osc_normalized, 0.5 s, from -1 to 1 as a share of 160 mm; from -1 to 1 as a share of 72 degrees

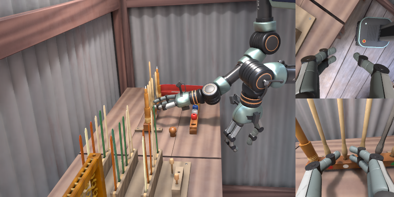R 509 -331 77, 83 -51 -22, -53 -85 -2, 21, tips 0 -19 145, 12 19 147, -12 19 146. L 429 161 107, 0 -22 -98, -100 0 0, 41, tips 0 30 146, 12 -28 147, -12 -28 146. Base. Camera 993 929 613, -31 -88 -35, -93 36 -7

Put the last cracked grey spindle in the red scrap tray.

[-0.270, -0.139, -0.012, -0.006, 0.002, -0.001, 0.65, 0.000, 0.000, 0.000, 0.000, 0.000, 0.000, 0.000, 0.000, 0.000, -0.002, 0.000, 0.001, 0.000, 0.000, 0.000, 0.35, 0.000, 0.000, 0.000, 0.000, 0.000, 0.000, 0.000, 0.000, 0.000, 0.000, 0.000, 0.000]
